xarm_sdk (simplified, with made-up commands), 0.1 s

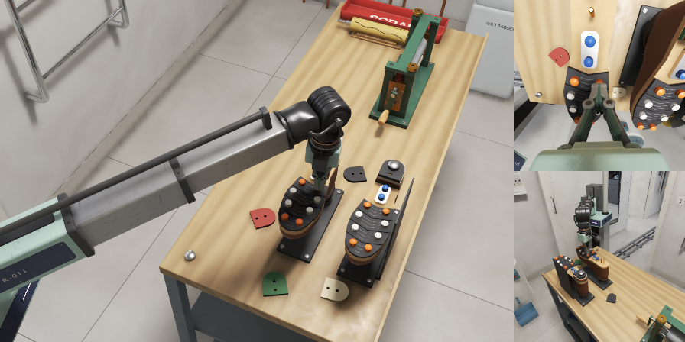R 759 438 209, 0 0 -100, 99 -14 0, 0. Base. Camera 739 -410 1210, -10 65 -75, 99 13 -1
arm.set_servo_cartesian([759.4, 438.2, 209.3, -179.9, 0.1, 82.1])
arm.set_gripper_position(0)
base.move(0.0, 0.0, 0.0)

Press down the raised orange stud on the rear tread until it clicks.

arm.set_servo_cartesian([760.1, 441.8, 193.2, -179.8, -0.1, 82.0])
base.move(-0.1, 0.1, 0.0)
